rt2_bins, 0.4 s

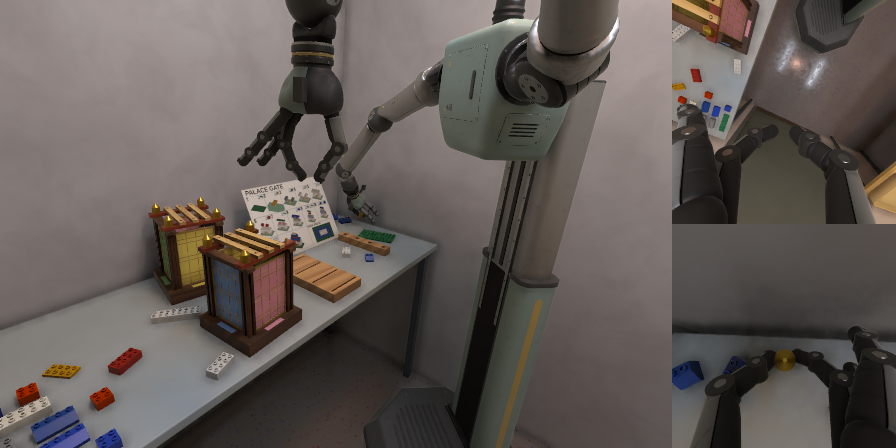R 208 -790 53, -37 -46 -81, -78 62 1, 14, tips 0 -16 143, 23 78 145, 0 16 146, -23 79 145. L 500 315 496, 0 0 -100, -93 38 0, 12, tips 0 15 145, 23 -95 136, 0 -14 147, -23 -103 129. Base. Camera 517 845 604, -10 -93 -34, -99 10 4

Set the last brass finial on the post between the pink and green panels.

0 139 151 141 128 127 143 255 128 128 128 128 128 128 128 128 128 128 128 128 128 128 128 128 128 128 232 128 128 128 128 128 128 128 128 128 128 128 128 128 128 128
